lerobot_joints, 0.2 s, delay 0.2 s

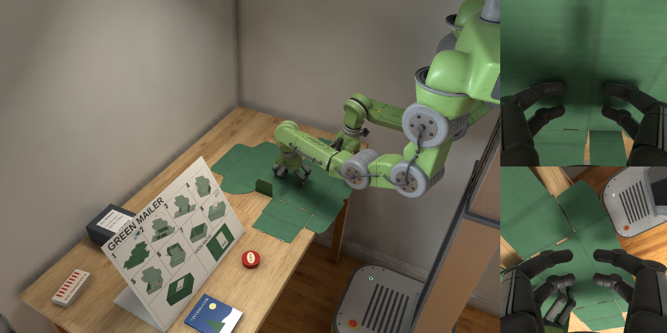R joints -24 -53 77 82 134 126 8, 348 -85 85, 10 1 -100, -87 48 -8, 24, tips 19 -20 131, 18 20 130, -18 20 130, -18 -20 130. L joints -19 0 50 41 160 106 -17, 511 -11 8, -1 -25 -97, 100 -3 -1, 50, tips 18 33 132, 18 -33 132, -18 -34 133, -18 34 133. Torso joints 719. Base. Camera 46 1112 1042, 39 -67 -63, -87 -49 -1
{"right_j1.pos": -24.2, "right_j2.pos": -53.2, "right_j3.pos": 77.2, "right_j4.pos": 82.0, "right_j5.pos": 133.9, "right_j6.pos": 125.7, "right_j7.pos": 8.3, "right_grip.pos": 19, "right_thumb_x.pos": 18.5, "right_thumb_y.pos": -20.4, "right_thumb_z.pos": 131.1, "right_index_x.pos": 18.4, "right_index_y.pos": 20.0, "right_index_z.pos": 130.3, "right_middle_x.pos": -18.4, "right_middle_y.pos": 20.0, "right_middle_z.pos": 130.2, "right_ring_x.pos": -18.4, "right_ring_y.pos": -19.8, "right_ring_z.pos": 130.3, "left_j1.pos": -18.6, "left_j2.pos": 0.3, "left_j3.pos": 50.5, "left_j4.pos": 40.6, "left_j5.pos": 160.1, "left_j6.pos": 106.3, "left_j7.pos": -17.1, "left_grip.pos": 39, "left_thumb_x.pos": 18.5, "left_thumb_y.pos": 32.9, "left_thumb_z.pos": 131.5, "left_index_x.pos": 18.4, "left_index_y.pos": -32.8, "left_index_z.pos": 132.0, "left_middle_x.pos": -18.4, "left_middle_y.pos": -33.8, "left_middle_z.pos": 133.0, "left_ring_x.pos": -18.4, "left_ring_y.pos": 34.0, "left_ring_z.pos": 133.3, "t1.pos": 719.5, "forward.pos": 0.0, "left.pos": 0.0, "turn_left.pos": 0.0}

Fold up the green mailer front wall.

{"right_j1.pos": -42.0, "right_j2.pos": -54.0, "right_j3.pos": 68.5, "right_j4.pos": 90.5, "right_j5.pos": 131.8, "right_j6.pos": 122.2, "right_j7.pos": 2.1, "right_grip.pos": 19, "right_thumb_x.pos": 18.5, "right_thumb_y.pos": -20.4, "right_thumb_z.pos": 131.1, "right_index_x.pos": 18.4, "right_index_y.pos": 20.2, "right_index_z.pos": 130.4, "right_middle_x.pos": -18.4, "right_middle_y.pos": 20.3, "right_middle_z.pos": 130.3, "right_ring_x.pos": -18.4, "right_ring_y.pos": -20.1, "right_ring_z.pos": 130.4, "left_j1.pos": -18.3, "left_j2.pos": -1.9, "left_j3.pos": 53.3, "left_j4.pos": 37.6, "left_j5.pos": 162.6, "left_j6.pos": 102.4, "left_j7.pos": -16.3, "left_grip.pos": 49, "left_thumb_x.pos": 18.4, "left_thumb_y.pos": 34.2, "left_thumb_z.pos": 131.5, "left_index_x.pos": 18.4, "left_index_y.pos": -42.8, "left_index_z.pos": 140.0, "left_middle_x.pos": -18.4, "left_middle_y.pos": -34.5, "left_middle_z.pos": 133.0, "left_ring_x.pos": -18.4, "left_ring_y.pos": 34.8, "left_ring_z.pos": 133.3, "t1.pos": 714.0, "forward.pos": 0.0, "left.pos": 0.1, "turn_left.pos": 0.0}
